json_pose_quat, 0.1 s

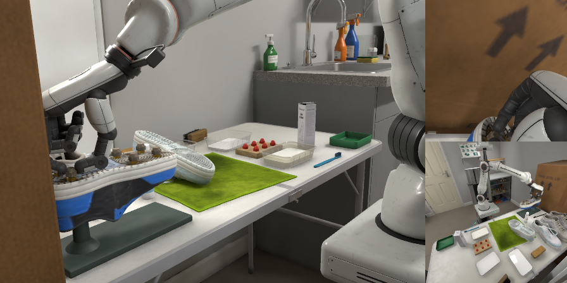R 457 529 858, 6 9 -99, 52 85 11, 1, tips 25 49 154, 26 82 157, 9 62 98, -14 58 88, -30 57 79. Base. Camera -164 844 1072, 66 -71 -24, -73 -68 -3
{"arm": {"position": [0.457, 0.529, 0.858], "rotation": [0.017, 0.270, 0.961, 0.052], "gripper": 0.001, "thumb": [0.025, 0.049, 0.154], "index": [0.026, 0.082, 0.157], "middle": [0.009, 0.062, 0.098], "ring": [-0.014, 0.058, 0.088], "little": [-0.030, 0.057, 0.079]}, "base": [0.000, 0.000, 0.000]}

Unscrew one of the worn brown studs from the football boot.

{"arm": {"position": [0.457, 0.530, 0.857], "rotation": [0.008, 0.189, 0.980, 0.058], "gripper": 0.000, "thumb": [0.025, 0.054, 0.153], "index": [0.027, 0.074, 0.154], "middle": [0.009, 0.062, 0.096], "ring": [-0.014, 0.059, 0.085], "little": [-0.030, 0.058, 0.077]}}
